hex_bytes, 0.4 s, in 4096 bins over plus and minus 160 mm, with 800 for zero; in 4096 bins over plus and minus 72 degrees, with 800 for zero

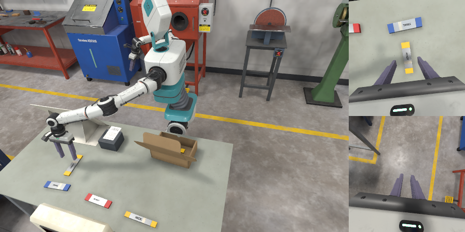R -436 917 1673, -36 93 9, 27 1 96, 26. L -693 980 782, -4 98 -17, -97 0 24, 75. Base. Camera 1869, -5 67 74, 100 7 0

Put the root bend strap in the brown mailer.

800800800800800800CCD7B080CA557F58097FE812800800800
